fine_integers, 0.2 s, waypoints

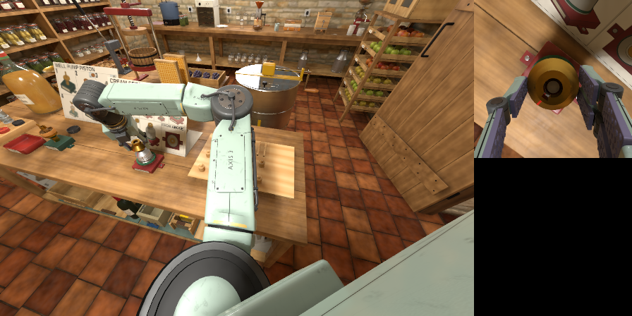R 808 165 123, 33 1 -94, 2 -100 0, 56. Base. Head -22 48. Camera 229 -30 558, 62 -25 -74, -38 -93 0
80750,16472,12275,-30949,-243,-5207,5612,0,0,0,-3886,8384

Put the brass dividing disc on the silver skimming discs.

80749,16472,10875,-30943,-244,-5214,5033,3,5,0,-3867,8384
